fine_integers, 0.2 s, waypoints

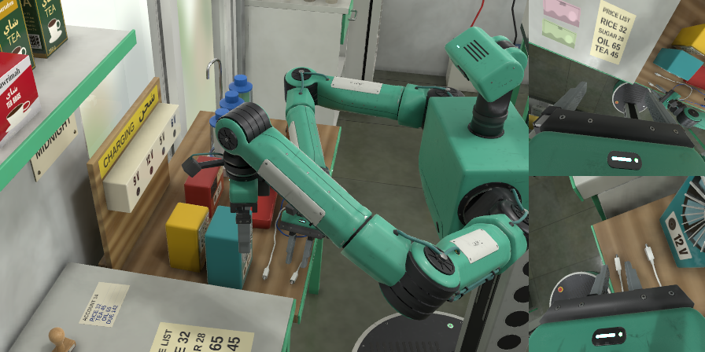R 481 70 53, 19 47 -86, 92 -38 -1, 30. L 604 334 399, 0 0 -100, 0 -100 0, 110. Base. Camera 586 1211 1148, -2 -81 -59, -100 2 1
48076,7013,5321,-23082,-15353,-6257,2953,60443,33398,39944,31398,18,-29,11000,0,0,0

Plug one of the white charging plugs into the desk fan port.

48171,7091,4836,-23118,-15307,-6291,2953,60439,33371,39967,31407,18,-16,11000,76,61,0
